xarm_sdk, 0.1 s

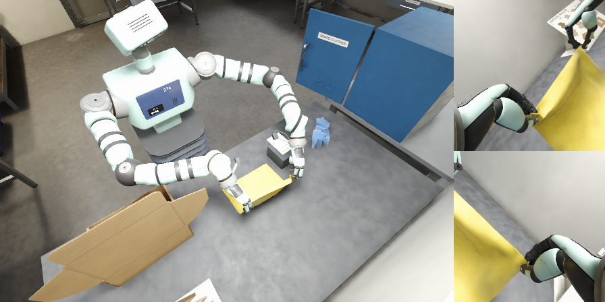R 605 55 144, 14 7 -99, 99 2 15, 0, tips 14 36 102, 18 47 104, 4 45 104. L 606 283 145, 13 -23 -96, -91 35 -21, 0, tips 12 -35 103, 17 -45 104, 4 -46 104. Base. Camera 884 -138 925, -54 28 -79, 54 84 -7
right.set_servo_cartesian([604.8, 54.7, 144.3, 171.6, -3.8, 91.9])
right.set_gripper_position(0)
right.move_thumb(13.5, 36.1, 102.5)
right.move_index(17.7, 46.8, 103.8)
right.move_middle(3.5, 45.3, 104.1)
left.set_servo_cartesian([605.6, 283.1, 145.1, -167.7, -9.7, -113.1])
left.set_gripper_position(0)
left.move_thumb(12.0, -34.8, 102.7)
left.move_index(17.1, -45.0, 104.4)
left.move_middle(3.6, -46.1, 103.8)
base.move(0.0, 0.0, 0.0)

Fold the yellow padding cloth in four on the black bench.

right.set_servo_cartesian([596.8, 55.0, 143.4, 171.3, -3.6, 91.9])
right.move_thumb(13.9, 39.3, 101.3)
right.move_index(17.5, 44.4, 103.0)
right.move_middle(3.6, 45.4, 103.9)
left.set_servo_cartesian([598.2, 283.3, 144.1, -167.7, -9.1, -112.4])
left.move_thumb(13.8, -39.7, 100.9)
left.move_index(16.8, -40.5, 102.6)
left.move_middle(3.7, -45.7, 103.6)
base.move(0.0, -0.2, 0.0)
